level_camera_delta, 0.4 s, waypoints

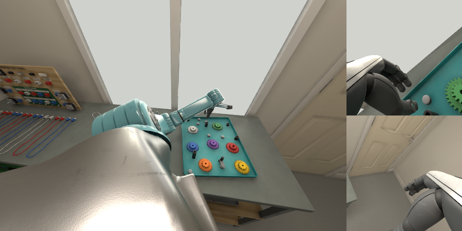R 408 71 -62, 0 100 0, 95 0 32, 96, tips 15 -12 123, 21 106 124, 4 106 125. L 221 498 570, -1 100 0, -8 0 -100, 28, tips 15 -25 125, 24 -68 125, 6 -69 125. Base. Head 71 42. Camera 577, 0 66 75, 100 0 0

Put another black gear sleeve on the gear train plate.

R500500500500500500500 L635520473500495500499t500500500i500500500m500500501 B500500500
